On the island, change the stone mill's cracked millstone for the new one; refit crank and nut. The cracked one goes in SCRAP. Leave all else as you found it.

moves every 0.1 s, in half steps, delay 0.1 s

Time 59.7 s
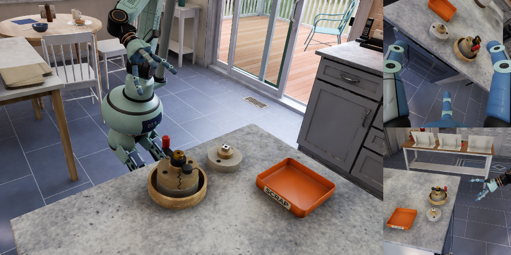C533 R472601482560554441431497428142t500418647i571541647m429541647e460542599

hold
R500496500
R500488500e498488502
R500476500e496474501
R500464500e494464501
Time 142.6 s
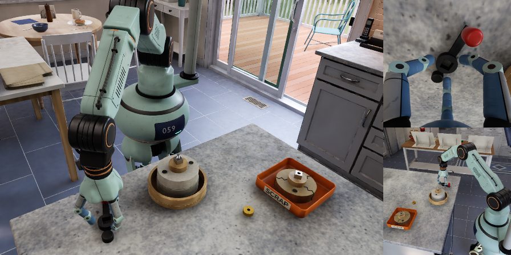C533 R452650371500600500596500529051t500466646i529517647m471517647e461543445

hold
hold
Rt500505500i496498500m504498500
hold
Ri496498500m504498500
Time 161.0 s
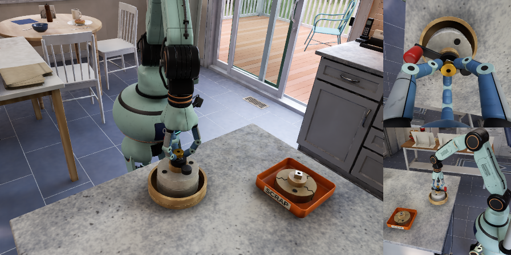C533 R495622406500600500536500407024t500482646i518511645m481511646e480512477

R504500501500608500500
R502500500500610500500
R502500498500608500500
R502500498500608500500
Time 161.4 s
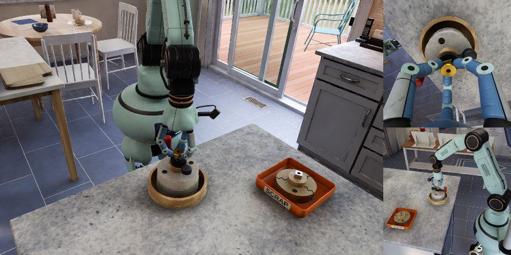C533 R495622405500600500456500410024t500483646i518511645m481511646e480513477

R502500498500608502500
R502500498500610502500
R502500498498608500500
R500500498498608500500
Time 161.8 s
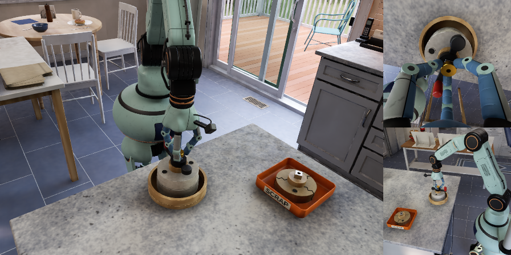C533 R496622405500600500404500470024t500483646i518511645m481512646e480513476

R500500498500610500500
R500500498500608502500
R498500498500608502500
R498500498500608500500
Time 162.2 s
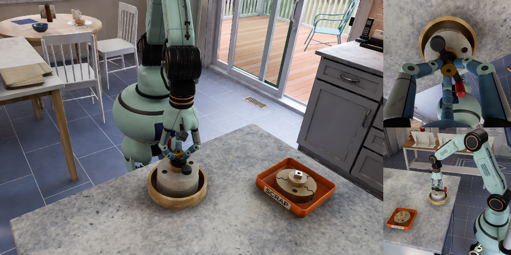C533 R495622404500600500414500550024t500483646i518511645m482512646e480513476

R498500498500600500500
R500500500500562500500t500507497i487496495m513492494
R500500500500522500500
hold
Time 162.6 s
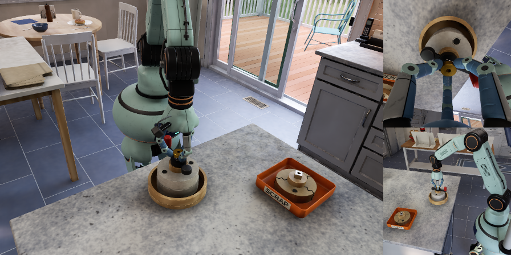C533 R495622404500600500456500590025t500483646i518511645m482511646e480513476

hold
Rt500506498i490497496m510494496
R500500500500498500500t500502499i496499499m503498499
R500500500500496500500t500499500i501500500m499501500
R500502500500488500500t500497500i503502500m497502500
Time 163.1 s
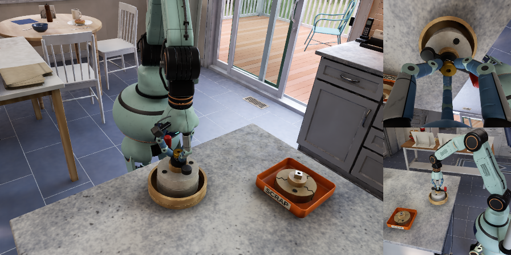C533 R495622404500600500455500589026t500482646i519512646m481512646e480513476

R500502500500454500500t500497500i503502500
R500500502500416500500
R500498502500398500500t500496500i500499500
R500498502500394500500t500496500i500499500m500499500
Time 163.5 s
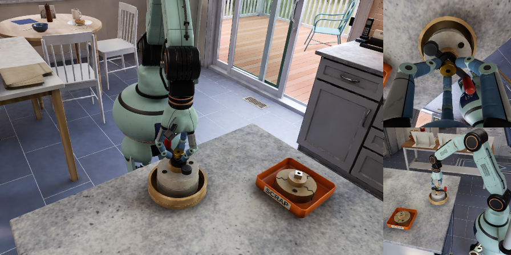C533 R495623404500600500421500562032t500479646i522514646m478513646e480513476

R500500502500394500500t500496500
R500500502500394498500i501500501
R500500502500394498500m499500501
R500500502500394500500
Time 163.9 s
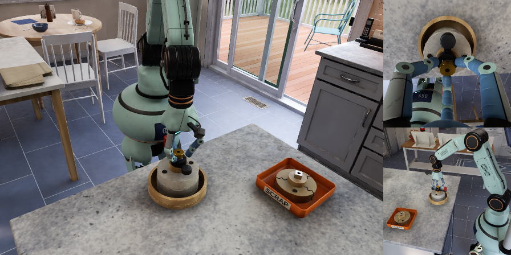C533 R495622405500600500401500486035t500475646i522513646m478513646e480513476

R500500500500396500500
R500500500500396500500
R500500500502394500500
R500500500502394500500
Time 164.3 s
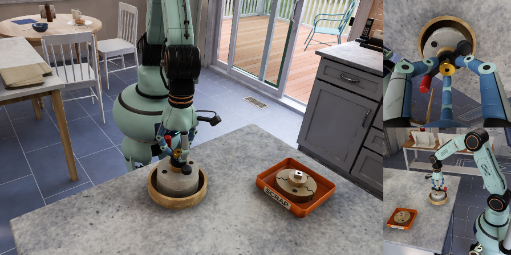C533 R495622405500600500441499419036t500474646i522513647m477513647e480513477

R500500500500394498500
R500500500500394498500
R500500500500392500500
R500502500500394500500
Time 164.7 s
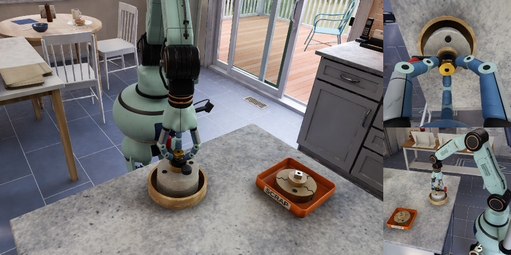C533 R495622405500600500517500401036t500474646i522513647m477513647e480513477

R500500500500394500500
R500500500500394500500
R500500500500392500500
R500500500502394500500
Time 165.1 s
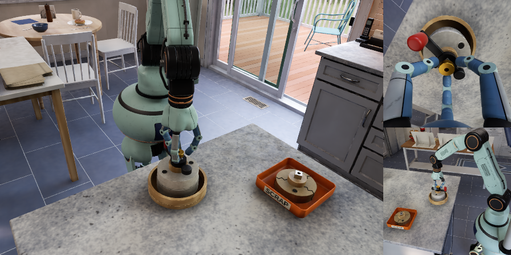C533 R495622405500600500583500444036t500474646i522513647m477513647e480513477

R500500500502394500500
R500500500500394500500
R500500500500394500500
R500500500500394500500
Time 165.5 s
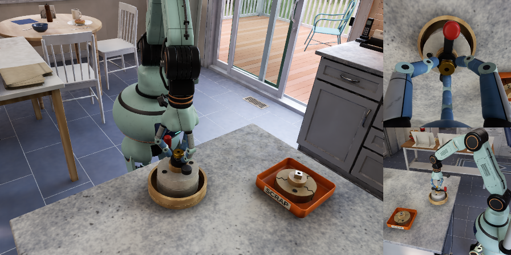C533 R495622405500600500599500511036t500474646i522513647m477513647e480513476

R500500500500396498500
R500500500500394498500
R500500500500394500500
R500500500500400500500t500504501i495497500m505497500
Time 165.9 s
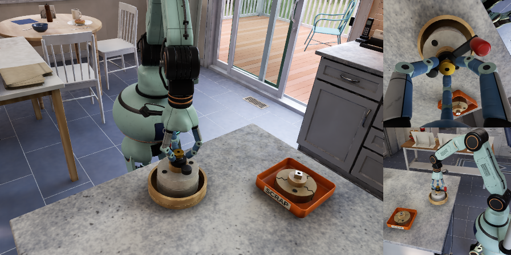C533 R495622405500600500553500585036t500474646i522513647m477513647e480513476

R500500500500428500500
R500500500500460500500t500504500m505497500
R500500500500482500500t500506500m505497500
R500500500500500500500t500501500i500499500m503499500
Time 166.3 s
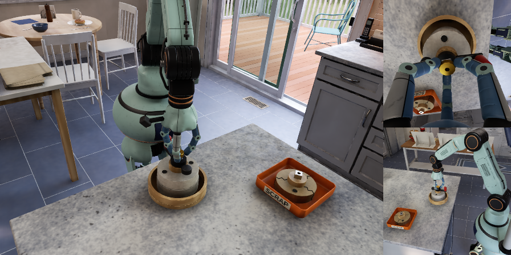C533 R495622405500600500509500600028t500478647i519511647m481510647e480513476

R500500500500542500500t500504498i494496497m506497497
R500500500500586500500t500507496i490493495m510495495
R500500500500606500500t500509496i488494495m510494495
R500500500500610502500i488495495m509493495
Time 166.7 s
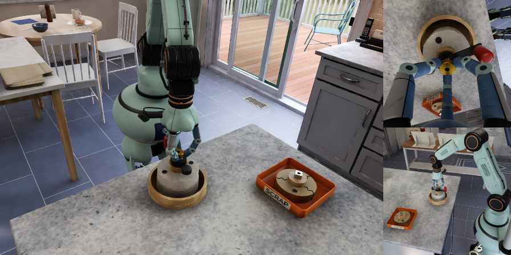C533 R495622405500600500548500587025t500479646i519510646m484510647e480513476

R500500500500608502500t500510496i487495494m510492494
R500500500500608500500i487494494m511492494
R500500502500608500500
R500500502500608500500
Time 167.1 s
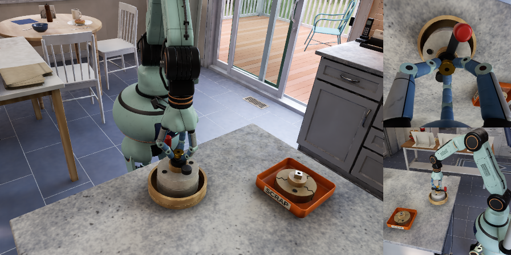C533 R495623405500600500597500523024t500479646i518510646m484510647e480513476

R500500500500608500500
R500498500500608502500
R500498502500608502500
R500500502500608500500
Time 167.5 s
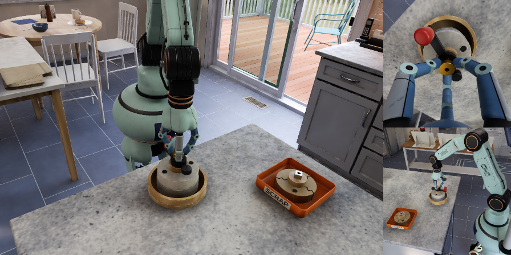C533 R495623405500600500589500453024t500479646i517510646m483510647e480513476

R500500502500608500500
R502498500500608500500
R502498500500608500500
R500500500500608500500
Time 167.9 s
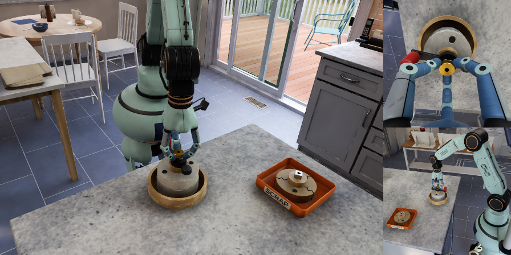C533 R495623405500600500516500401024t500480646i517510646m483510647e480513476

R502500500500608502500m512491493
R502498500500608502500
R502500500498610500500
R502500500498610500500
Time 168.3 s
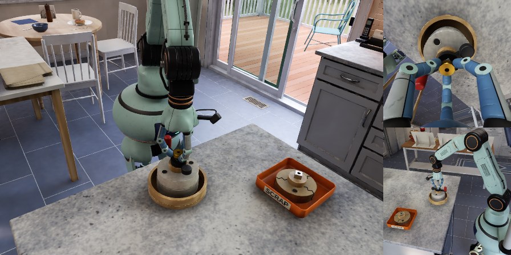C533 R495623405500600500439500421024t500480646i517510646m483510647e480513476

R502498500500608500500
R502500500500608500500
R502500500500610502500
R502498500500608502500
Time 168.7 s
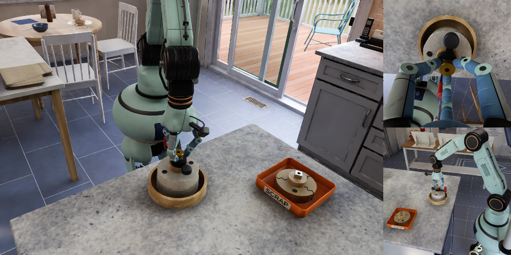C533 R495623405500600500400500491024t500480646i517511646m483510647e480513476

R502498500500608500500
R500500500498608500500
R500500500498608502500
R502498500500602500500
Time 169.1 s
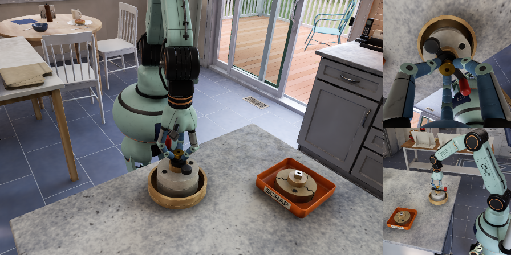C533 R495623405500600500419500559024t500480646i517510646m483510646e480513476

R502498500500564500500
R500500500
Rt500508497i489495495m510493495
R500498500500500500500t500506497i491496496m508494496
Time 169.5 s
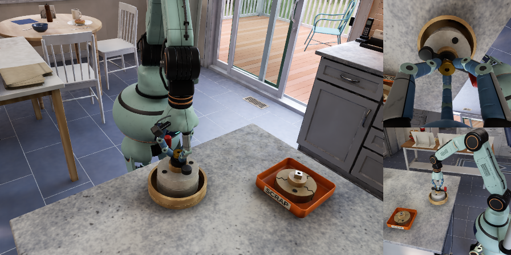C533 R495623405500600500456500590024t500480646i517510646m483510646e480513476

Rt500505498i493497497m506495497
Rt500502499i498499499m502498499
R500500500500498500500t500499500i501500500m499500500
R500500500500496500500t500497500i503501500m497501500
R500500500500488500500t500496500i504502500m496502500
R500500500500454500500i503502500
